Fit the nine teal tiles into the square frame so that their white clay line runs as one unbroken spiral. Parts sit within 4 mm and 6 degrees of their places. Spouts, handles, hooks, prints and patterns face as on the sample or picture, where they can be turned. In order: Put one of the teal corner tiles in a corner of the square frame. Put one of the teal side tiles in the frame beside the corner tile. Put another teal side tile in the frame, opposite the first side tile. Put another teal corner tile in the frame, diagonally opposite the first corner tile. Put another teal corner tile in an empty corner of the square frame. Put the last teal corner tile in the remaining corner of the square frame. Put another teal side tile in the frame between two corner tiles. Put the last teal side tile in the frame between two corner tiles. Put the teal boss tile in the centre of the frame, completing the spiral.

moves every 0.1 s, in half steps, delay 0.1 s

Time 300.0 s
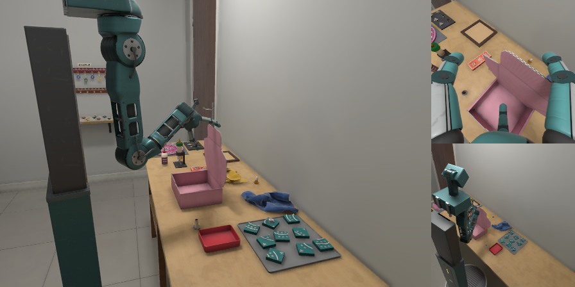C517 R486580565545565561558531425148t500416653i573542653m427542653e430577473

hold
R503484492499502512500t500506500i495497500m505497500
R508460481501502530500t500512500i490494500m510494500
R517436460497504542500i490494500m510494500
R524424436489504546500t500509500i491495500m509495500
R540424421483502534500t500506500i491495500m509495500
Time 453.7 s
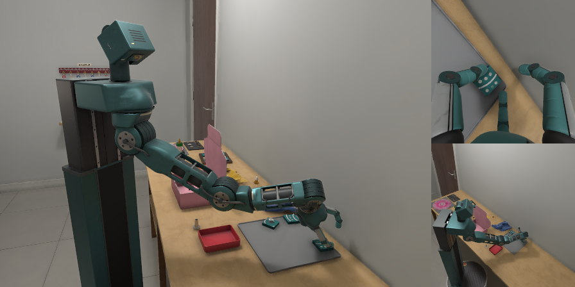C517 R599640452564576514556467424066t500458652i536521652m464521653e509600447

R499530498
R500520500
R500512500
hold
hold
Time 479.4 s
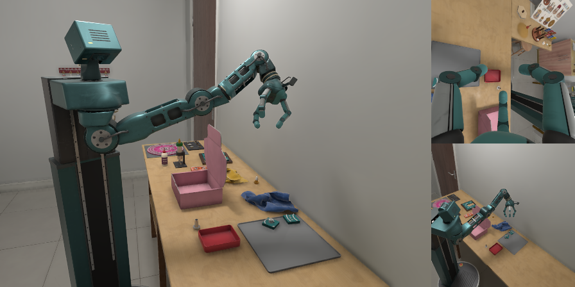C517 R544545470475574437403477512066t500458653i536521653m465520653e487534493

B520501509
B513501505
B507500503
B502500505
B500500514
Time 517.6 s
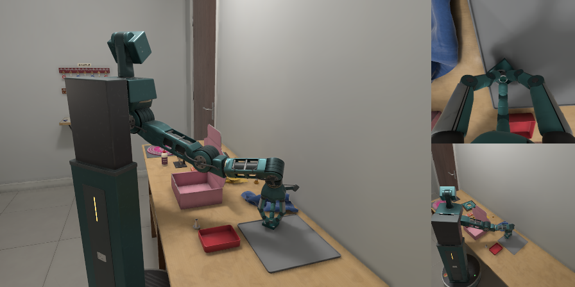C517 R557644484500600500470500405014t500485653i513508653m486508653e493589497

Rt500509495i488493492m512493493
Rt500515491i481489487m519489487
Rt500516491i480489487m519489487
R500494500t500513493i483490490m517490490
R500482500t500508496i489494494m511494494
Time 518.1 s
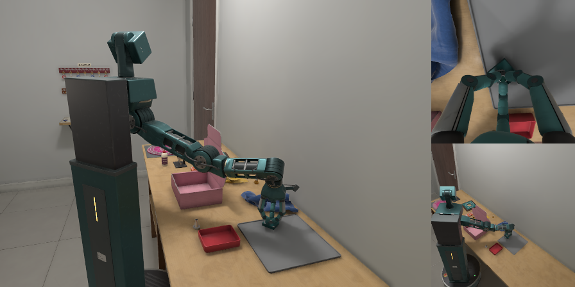C517 R557644484500600500469500405007t500489651i510506651m489506651e493589497

R500472500t500503499i494496497m506496497
R500460500t500504498i493496495m507496496
R498464501i492495495m508495495
R498480501t500505497i491495494m509495494
Rt500506496i490494493m510494493
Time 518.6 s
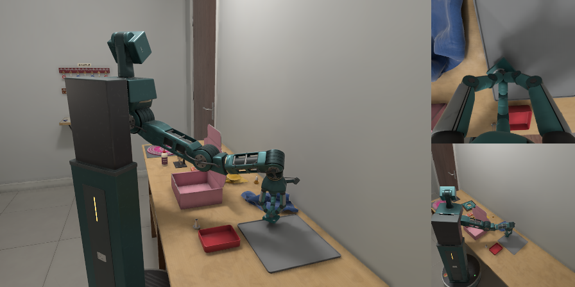C517 R557636484500600500469500405004t500491650i508505650m490506650e493588496

Rt500507496i489493493m511493493
Rt500508496i488493492m512493493
R500508500t500509495i487492491m513492491
R500522500i486492490m514492491
R500530500t500510494i485491489m515491490
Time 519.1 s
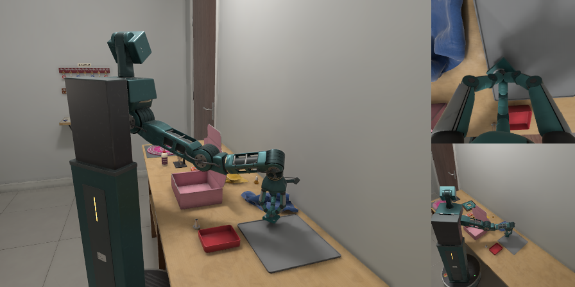C517 R557637484500600500470500405004t500491650i508505650m490506650e493587496

R501528502
R500520500
R500512500
R500506500t500508495i487492491m513492491
Rt500500498i496498496m505497496
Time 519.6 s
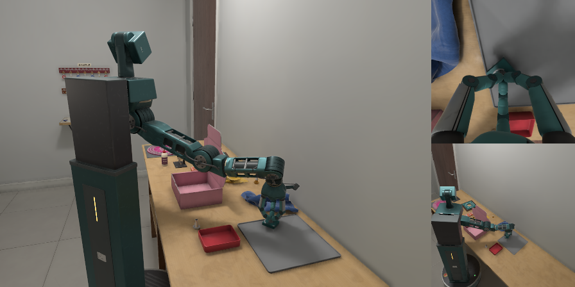C517 R557643484500600500469500405004t500491650i508505650m490506650e493588497

Rt500491502i506504501m495503501
Rt500488503i510506502m491505502
Rt500488503i512507503m490506503
Rt500494501i507504502m494504502
hold
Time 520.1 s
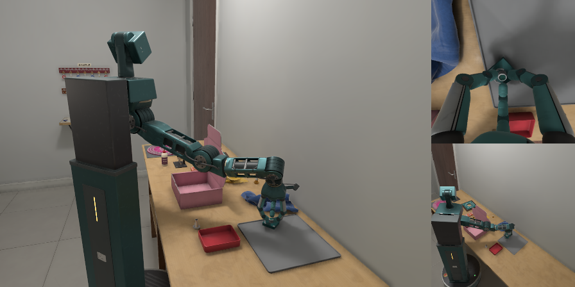C517 R557643484500600500470500405025t500479652i518510652m483510652e493588497

hold
R500502500t500501500
R500508500
R500510500
R500508500
hold
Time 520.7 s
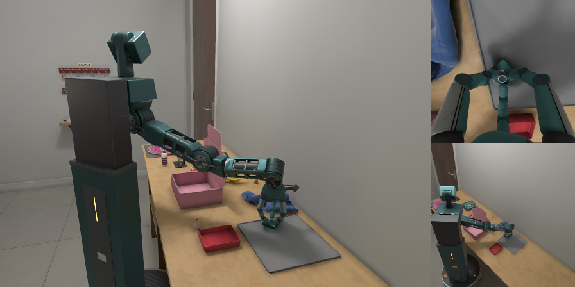C517 R557645484500600500469500405026t500479652i519511652m482511652e493588497

hold
Rt500502500i498499500m502499500
Rt500504500i496498500m504498500
Rt500504500
Rt500504500i496498500m504498500
Rt500504500i496498500m504498500
Rt500504500i496498500m504498500
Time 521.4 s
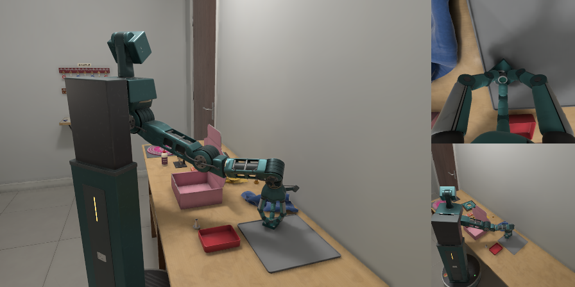C517 R557645484500600500469500405018t500483652i515509652m485509652e493588497

Rt500499500i496497500m500500499
Rt500503499i496498498m505497498
Rt500509495i489493493m512493493
Rt500513494i486492491m516491491
R498498501t500512494
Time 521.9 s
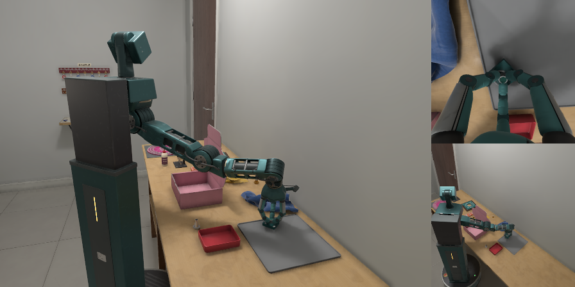C517 R557645484500600500469500405013t500485652i512507652m487508652e493588497

R498488501
R500476500
R500464500
R500458500
R500472500
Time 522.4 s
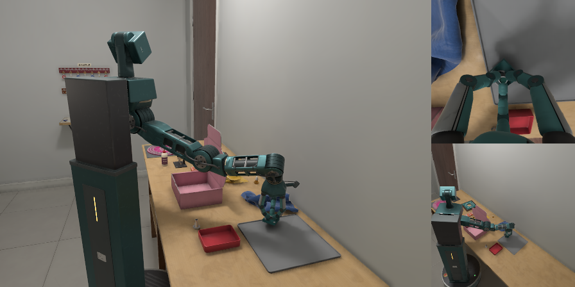C517 R557639484500600500469500405012t500486652i512507652m487508652e493588497

hold
hold
R514470510505502490500
R531436521511502477500
R538408529516500467500
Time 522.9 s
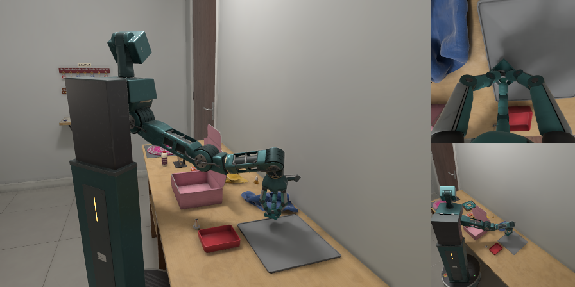C517 R560633485505600502469504405012t500486652i512507652m487508652e493588496

R537394534518496462500i486492492m515491491
R533382539515492459500t500513494i484491491m517489490
R528380543512488456500t500514493i482490489m519488488
R522380545505482454500t500515492i482490488m520488487
R518382547500478451500
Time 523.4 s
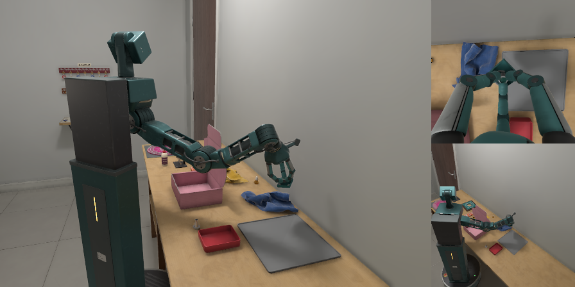C517 R569603496540590516481526405012t500486652i512507652m487507652e492589496

R515382548495474449500i482490488
R513384549490472448500
R508384548485470446500
R503386550483470445500
R498388549480470443500
